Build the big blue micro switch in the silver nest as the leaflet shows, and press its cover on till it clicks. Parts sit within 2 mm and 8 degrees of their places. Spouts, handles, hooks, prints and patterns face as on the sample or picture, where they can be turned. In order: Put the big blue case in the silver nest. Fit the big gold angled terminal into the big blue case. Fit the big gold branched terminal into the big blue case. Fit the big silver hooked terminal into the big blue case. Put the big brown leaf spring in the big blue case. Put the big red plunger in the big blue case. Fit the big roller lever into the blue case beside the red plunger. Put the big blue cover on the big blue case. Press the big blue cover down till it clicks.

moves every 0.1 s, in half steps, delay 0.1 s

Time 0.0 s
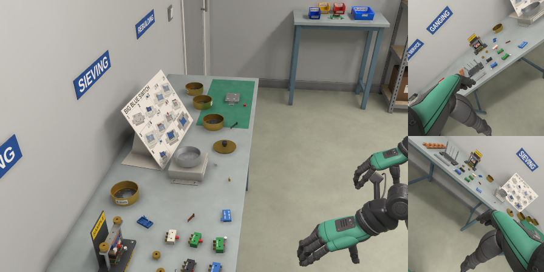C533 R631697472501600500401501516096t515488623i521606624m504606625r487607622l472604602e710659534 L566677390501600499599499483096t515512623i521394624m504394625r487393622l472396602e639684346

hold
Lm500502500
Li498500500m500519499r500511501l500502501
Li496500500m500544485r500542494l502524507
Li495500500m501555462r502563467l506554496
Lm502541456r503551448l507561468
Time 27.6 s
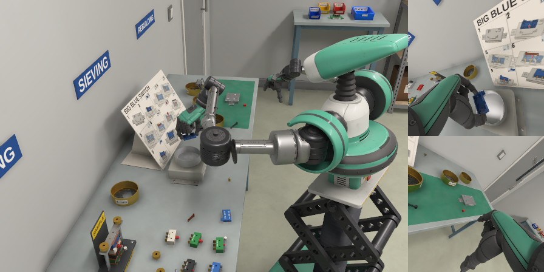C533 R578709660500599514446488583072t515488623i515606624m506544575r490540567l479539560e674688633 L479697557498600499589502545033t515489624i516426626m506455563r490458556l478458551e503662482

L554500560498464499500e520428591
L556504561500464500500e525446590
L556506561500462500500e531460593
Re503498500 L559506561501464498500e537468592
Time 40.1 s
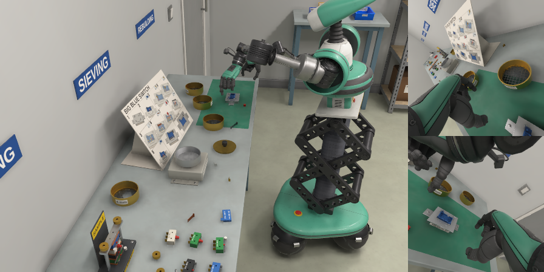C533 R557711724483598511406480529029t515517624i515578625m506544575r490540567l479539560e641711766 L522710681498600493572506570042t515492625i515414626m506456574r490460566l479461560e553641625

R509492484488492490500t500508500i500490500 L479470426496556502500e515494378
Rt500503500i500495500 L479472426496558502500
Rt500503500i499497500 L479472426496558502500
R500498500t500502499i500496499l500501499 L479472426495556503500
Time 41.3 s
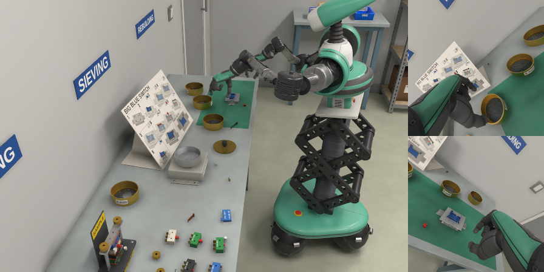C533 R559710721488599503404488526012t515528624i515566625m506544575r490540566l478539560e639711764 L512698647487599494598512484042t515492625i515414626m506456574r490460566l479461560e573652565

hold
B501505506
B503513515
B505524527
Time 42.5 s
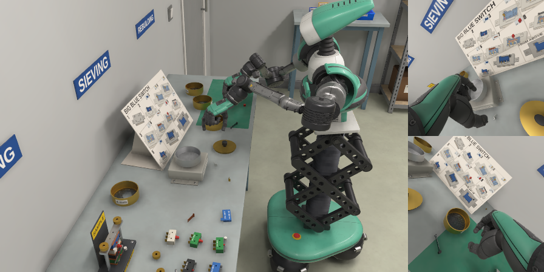C533 R524710648488599499401488493012t515528624i515566625m506544575r490540566l478539560e589711720 L504698562490599490598512518042t515492625i515414626m506456574r490460566l479461560e587652510

B511571580
B511568578
B511564574
B510560569
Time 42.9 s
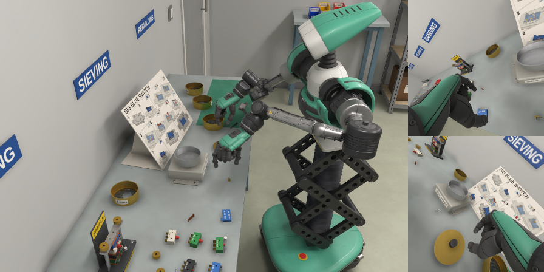C533 R516710592489599497405488470012t515528624i515566625m506544575r490540566l478539560e562711677 L516699504492599489591512540042t515492625i515414626m506456574r490460566l479461560e609652473

B509554562
B508547554
B508538545
B506529534
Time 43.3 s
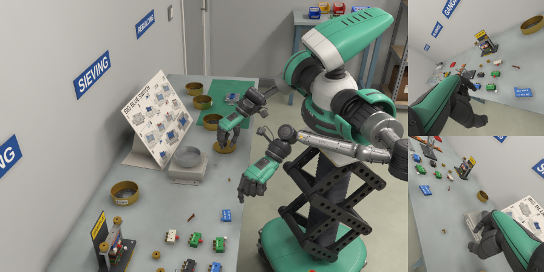C533 R518710550489599495412488454012t515528624i515566625m506544575r490540566l478539560e548711640 L534699463494599488583512555042t515492625i515414626m506456574r490460566l479461560e632652448

B504520523
B502510511
hold
hold
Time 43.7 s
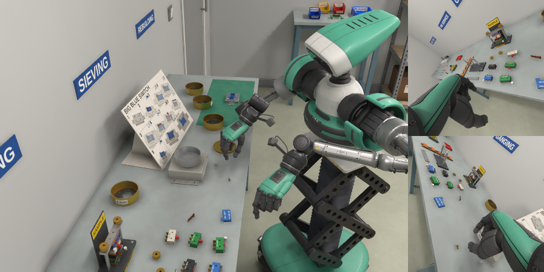C533 R520710536489599495415488449012t515528624i515566625m506544575r490540566l478539560e544711624 L541699451495599487580512559042t515492625i515414626m506456574r490460566l479461560e642652439

hold
hold
hold
hold
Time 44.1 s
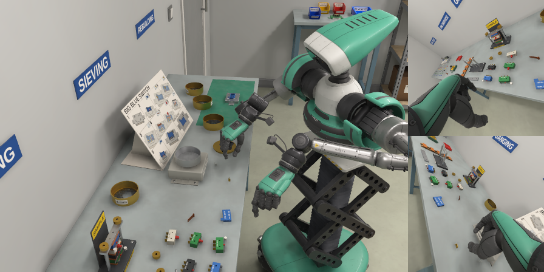C533 R520710537489599494415488449012t515528624i515566625m506544575r490540566l478539560e544711625 L541698452495599487580512559042t515492625i515414626m506456574r490460566l479461560e642652439

hold
hold
R502506501500512500500
R503512500500528500500
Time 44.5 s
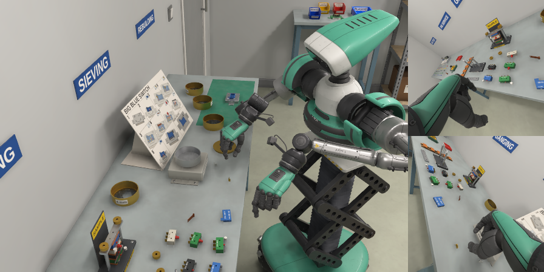C533 R520710537489599494414488450012t515528624i515566625m506544575r490540566l478539560e544711624 L541698452495599487580512559042t515492625i515414626m506456574r490460566l479461560e642652439

R504522498500544500500
R503526497500552500500e504508456
R505522494500546500500e479478472
R505514494500536500500e436414498
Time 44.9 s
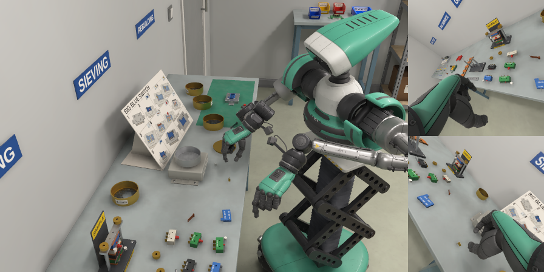C533 R521714537489599497403488479012t515528624i515566625m506544575r490540566l478539560e545713618 L541698452495599487580512559042t515492625i515414626m506456574r490460566l479461560e642652439

R501512498500532500500e420376510
R499512504500532500500e435374502
R502518501500540497500e449370477
R503522500500552497500e462368452
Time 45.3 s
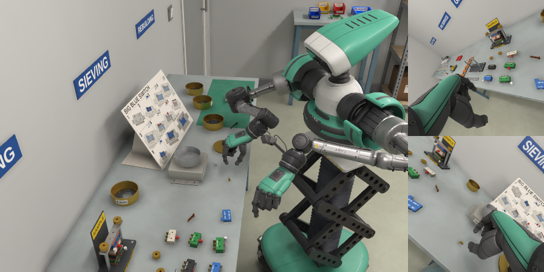C533 R521718537487599500401487502012t515528624i515566625m506544575r490540566l478539560e532692618 L541698452495599487580512559042t515492625i515414626m506456574r490460566l479461560e642651439

R501520498498552499500e480394446
R501514498500540500500e494432455
R503508500500524500500e498466475
R502504501e499488489
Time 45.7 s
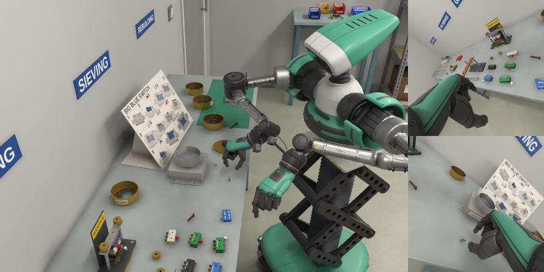C533 R522722537488599504407487534012t515528624i515566625m506544575r490540566l478539560e527671608 L541698452495599487580512559042t515492625i515414626m506456574r490460566l479461560e642651439

hold
hold
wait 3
R501498498
hold
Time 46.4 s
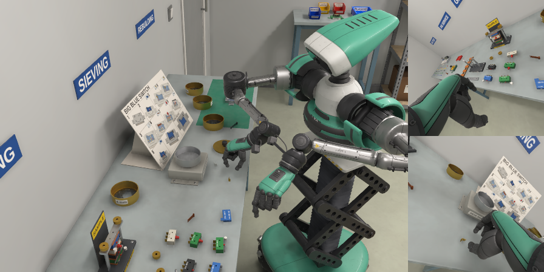C533 R522722537488599504407488535012t515528624i515566625m506544575r490540566l478539560e527669607 L541698452495599487580512559042t515492625i515414626m506456574r490460566l479461560e642652439

hold
hold
R496510502500502500500
R492524503500504500500e500496500
R489540504500504500500e500492497
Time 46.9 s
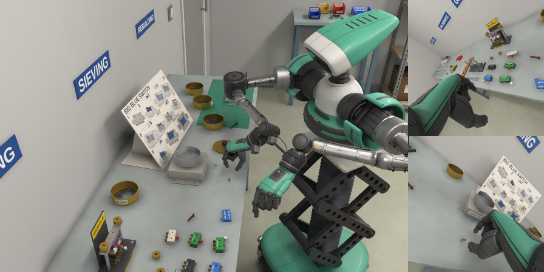C533 R521724537489599505408488536012t515528624i515566625m506544575r490540566l478539560e527670607 L541698452495599487580512559042t515492625i515414626m506456574r490460566l479461560e642652439

R489546504500504500500e500490494
R493544502e501494493
R497532500e501494493
R500520500e501492493
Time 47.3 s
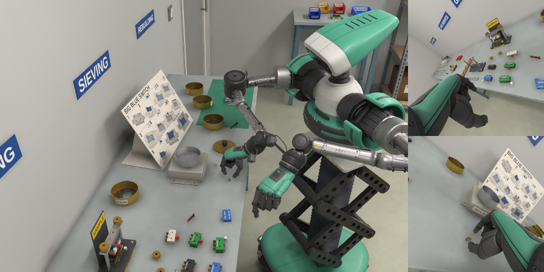C533 R519732537489599505408488538012t515528624i515566625m506544575r490540566l478539560e527668605 L541698452495599487580512559042t515492625i515414626m506456574r490460566l479461560e642652439

R500512500e500492494
R500504500e500492497
hold
hold
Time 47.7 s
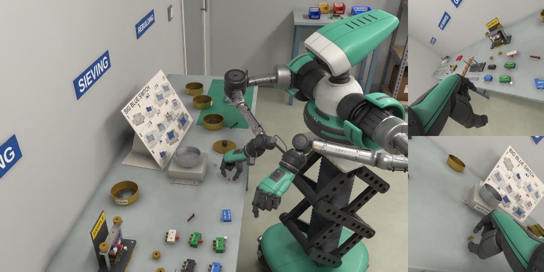C533 R519735537489599505408488538012t515528624i515566625m506544575r490540566l478539560e527667604 L541698452495599487580512559042t515492625i515414626m506456574r490460566l479461560e642652439

hold
R500504500
R500508500
hold
hold
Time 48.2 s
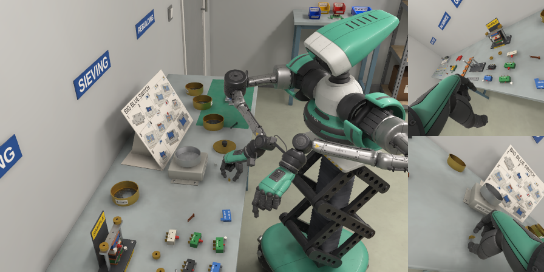C533 R520736537489599505408488538012t515528624i515566625m506544575r490540566l478539560e527667604 L541698452495599487580512559042t515492625i515414626m506456574r490460566l479461560e642652439

hold
R499500502
hold
R499500502
R499500502
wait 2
R500504500
R500508500
hold
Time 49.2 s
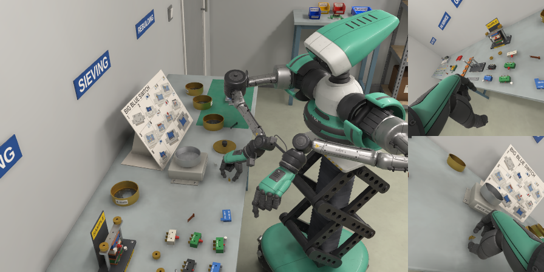C533 R519736537489599505408488538012t515528624i515566625m506544575r490540566l478539560e527667604 L541698452495599487580512559042t515492625i515414626m506456574r490460566l479461560e642652439

R499508502t500499500
R499508502500500500500
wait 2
R496502505t500498500
R495498509t501501500i500498500
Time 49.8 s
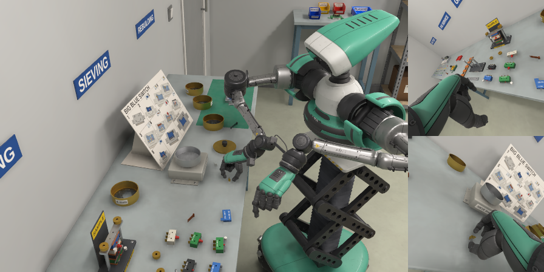C533 R519736537489599504408488538012t515528624i515566625m506544575r490540566l478539560e527667604 L541698452495599487580512559042t515492625i515414626m506456574r490460566l479461560e642652439

Rt500504500i500496500
Ri500496500
R500498500t500504500i500496500
Rt500503500i500495500
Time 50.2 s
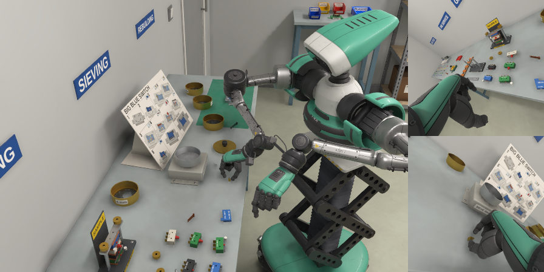C533 R519736538489599505408488538008t515530624i516563625m506544575r490540566l478539560e527667606 L540698452495599487580512559042t515492625i515414626m506456574r490460566l479461560e642652439

Rt499503500i500495500
Rt500503500i501495500
Rt500503500i501495500
Rt500503500i501495500
